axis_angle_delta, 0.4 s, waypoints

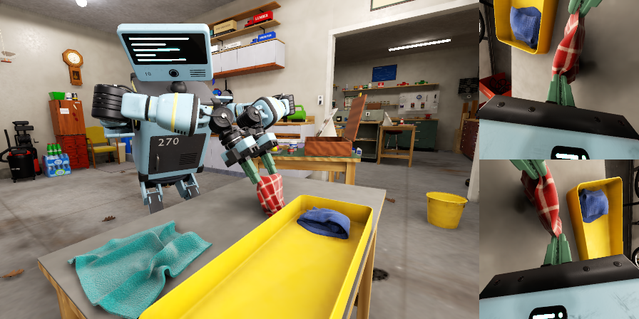R 625 59 117, 40 33 -85, 83 27 49, 2. L 583 164 119, 49 12 -86, -80 -32 -50, 2. Base. Camera 1165 -348 302, -83 54 -18, 55 84 -2

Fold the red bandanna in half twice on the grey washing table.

right position: -6.7 -2.5 -3.9; rotation: 0.51 -0.86 -0.07 1.6; gripper: 0.0
left position: -6.6 -2.4 -4.1; rotation: 0.41 -0.91 0.02 1.9; gripper: 0.0
base: 0.0 0.0 0.0
